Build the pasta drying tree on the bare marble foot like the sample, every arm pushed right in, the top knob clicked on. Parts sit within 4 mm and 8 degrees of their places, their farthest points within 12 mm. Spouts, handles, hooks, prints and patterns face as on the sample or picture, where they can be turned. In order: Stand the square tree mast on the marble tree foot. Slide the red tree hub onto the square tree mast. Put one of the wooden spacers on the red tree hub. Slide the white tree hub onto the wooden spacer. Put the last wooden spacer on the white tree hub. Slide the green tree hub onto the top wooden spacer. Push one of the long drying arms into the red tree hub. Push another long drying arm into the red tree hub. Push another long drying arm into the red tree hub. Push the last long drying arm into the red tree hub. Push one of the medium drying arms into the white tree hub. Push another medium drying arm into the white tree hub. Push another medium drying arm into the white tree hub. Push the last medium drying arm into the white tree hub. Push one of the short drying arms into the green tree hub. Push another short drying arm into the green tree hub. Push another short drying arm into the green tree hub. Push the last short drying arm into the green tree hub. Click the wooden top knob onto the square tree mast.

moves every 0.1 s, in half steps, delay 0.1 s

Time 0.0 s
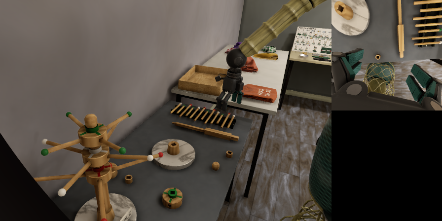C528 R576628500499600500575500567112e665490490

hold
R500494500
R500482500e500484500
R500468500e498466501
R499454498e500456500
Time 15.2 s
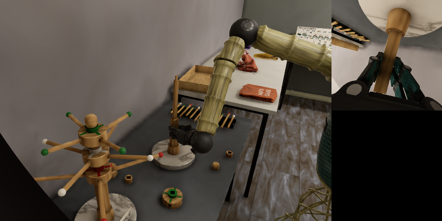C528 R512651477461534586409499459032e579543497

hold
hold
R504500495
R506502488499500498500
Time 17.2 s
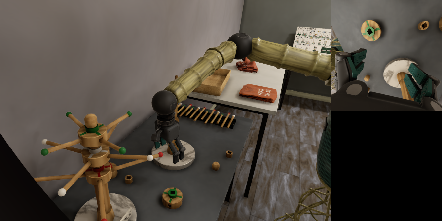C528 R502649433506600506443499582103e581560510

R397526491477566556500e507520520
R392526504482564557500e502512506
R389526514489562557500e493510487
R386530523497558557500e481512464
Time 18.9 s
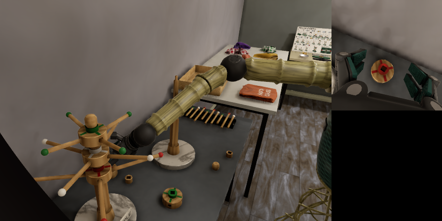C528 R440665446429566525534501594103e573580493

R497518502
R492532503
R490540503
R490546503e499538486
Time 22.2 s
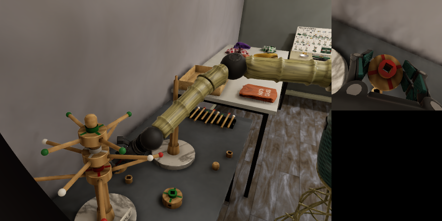C528 R450665440432570524533500594077e574579495

R561402478498498487500e519428536
R555398485496496488500e524424537
R550392494496492488500e530420542
R546390499497486490500e534428547
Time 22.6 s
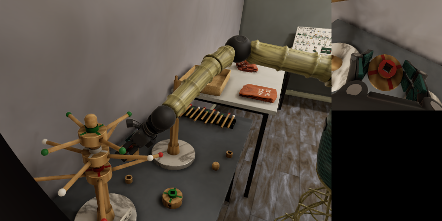C528 R463643436437575520531500595077e578562503

R542390507497480492500e540434555
R539388516498474494500e548432559
R538388525499470496500e553440563
R535390529499470498500e558448567
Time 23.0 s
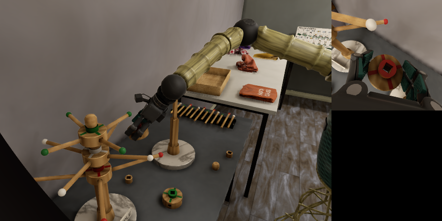C528 R472619438439579509515500599077e587546515

R535392534498468501500e562458572
R536394540500466503500e565466574
R538398549499464506500e572476579
R541404554497464507500e576488581
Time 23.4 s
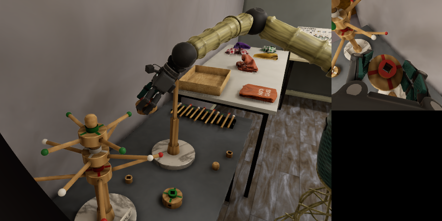C528 R480596446437578494491500600077e600536530

R545408562497462510500e581502585
R551416567497460510500e584516585
R555428573495462511500e586530586
R561440577494462512500e588544584
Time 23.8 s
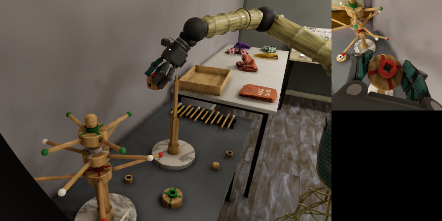C528 R491577459437573475463500593077e617536548

R565460574494464509500e586554578
R566478571495466506500e578558567
R555496556495472504500e562556552
R542508541495478504500
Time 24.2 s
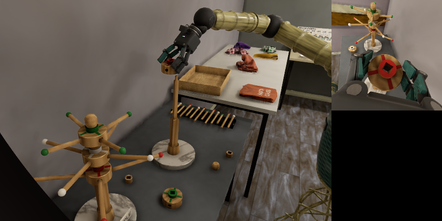C528 R505570475441568457441500581077e636546564

R526514523497484502500
R513512511500490500500
hold
hold
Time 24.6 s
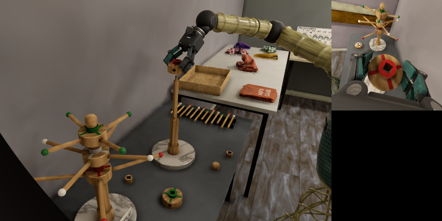C528 R510573479445567450433500574077e642554570

hold
hold
R500504500
R499510498
R499518498498500501500
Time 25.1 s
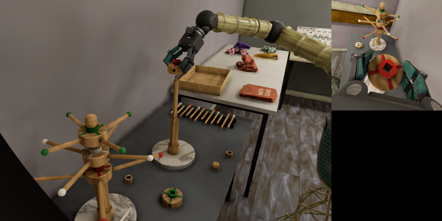C528 R510573479445567450433500574077e642554570

R499524498
R499530498
R500534497e500518503
R502538499e501524504
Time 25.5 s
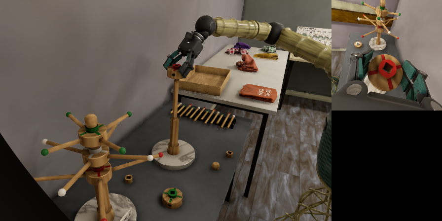C528 R509578479445566450433501574077e643556571

R500546500e501526504
R500560500e501528504
R500576500e501532504
R500586500e502540506
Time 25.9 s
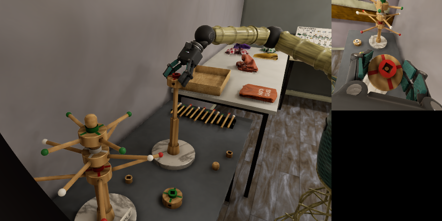C528 R509589479445566450433501574077e643562571

R498586501e502544506
R498588501e500538503
R500588500e498538501
R500582500e498542501
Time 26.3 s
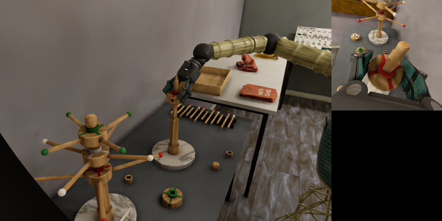C528 R509609480445566450433501574077e643571572

R500576500
R500560500
R500540500
R500522500
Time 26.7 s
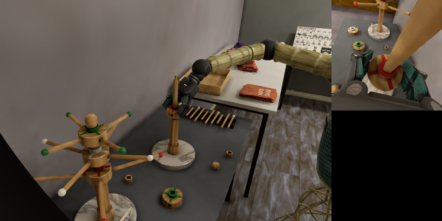C528 R509625480445566450433501574077e642578572

R500510500
R500502500500498500500
R499502498500498500519
hold
